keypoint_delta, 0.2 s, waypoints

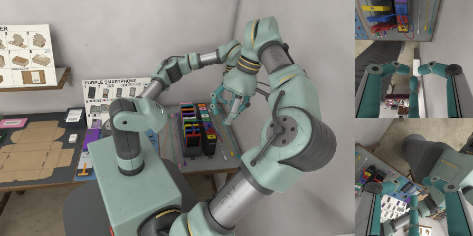R 148 437 515, -23 97 -10, -90 -26 -36, 43, tips 0 -30 147, 26 15 146, -26 15 147. L 249 640 836, 3 97 -24, 79 12 60, 19, tips 0 17 133, 15 -9 133, -15 -9 133. Base. Camera 1002, 1 66 75, 100 -2 0

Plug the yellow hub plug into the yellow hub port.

R500500500505502502497499499t500500500i500500500m500500500 L548544486504501502496500497t500500500i500500500m499500500 B500500500
